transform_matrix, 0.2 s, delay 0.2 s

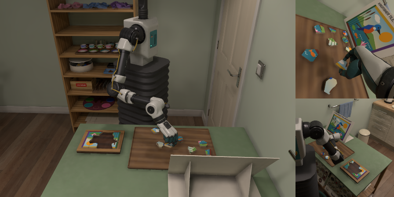R 432 -397 65, 2 -1 -100, 99 -13 2, 19, tips 15 22 124, 15 69 125, 7 44 66, -10 41 60, -22 41 53. Base. Camera 887 -1296 898, -49 73 -48, 83 55 -1
matrix: 0.130 0.991 0.019 0.432 0.992 -0.130 -0.007 -0.397 -0.005 0.019 -1.000 0.065; gripper: 0.019; thumb: 0.015 0.022 0.124; index: 0.015 0.069 0.125; middle: 0.007 0.044 0.066; ring: -0.010 0.041 0.060; little: -0.022 0.041 0.053
base: 0.000 0.000 0.000

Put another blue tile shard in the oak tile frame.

matrix: -0.203 0.979 0.021 0.389 0.979 0.203 0.006 -0.421 0.002 0.022 -1.000 0.074; gripper: 0.005; thumb: 0.015 0.027 0.123; index: 0.016 0.064 0.124; little: -0.021 0.041 0.053
